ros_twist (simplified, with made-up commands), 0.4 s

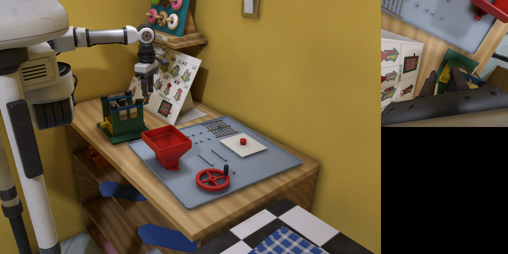R 691 187 179, -1 0 -100, -89 -45 1, 39. Base. Camera -77 -887 693, 61 65 -46, 73 -68 1

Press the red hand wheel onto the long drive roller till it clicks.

twist: {linear: {x: 0.087, y: -0.110, z: -0.155}, angular: {x: 0.00, y: -0.01, z: 1.32}}
gripper: {position: 0.020}
cmd_vel: {linear: {x: 0.000, y: 0.000}, angular: {z: 0.000}}
